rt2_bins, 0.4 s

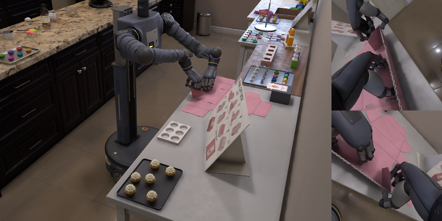R 471 -89 53, -12 -2 -99, 99 11 -13, 19, tips 16 23 106, 17 71 105, 6 44 72, -10 40 64, -21 39 58. L 492 51 17, 1 -1 -100, -17 99 -1, 62, tips 14 -8 124, 21 -85 126, 4 -86 125, -12 -86 122, -28 -88 109. Base. Camera 1232 -1685 964, -44 74 -52, 85 52 3

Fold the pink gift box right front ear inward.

0 129 136 126 128 127 132 247 128 130 128 128 125 129 128 128 125 128 128 126 128 128 126 128 128 128 128 128 128 96 128 128 128 127 128 128 128 128 128 128 128 128 128 128 128 128 128 128
